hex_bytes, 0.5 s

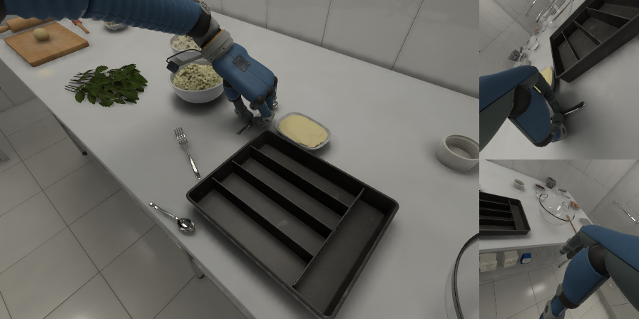R -139 283 -119, 0 100 0, 100 0 5, 154, tips 26 -17 196, 37 167 199, 7 168 200, -22 168 194. L 28 513 601, 16 98 14, -82 5 57, 0, tips 30 -61 175, 34 -87 178, 11 -70 111, -18 -66 98. Camera 521, -3 76 65, 100 3 0

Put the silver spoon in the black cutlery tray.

7FF8008008008008000008008008008008008008008008008008008007A87EE6A0800800800FFF7FA80080B8008008008017FB7C07FF7F57DF
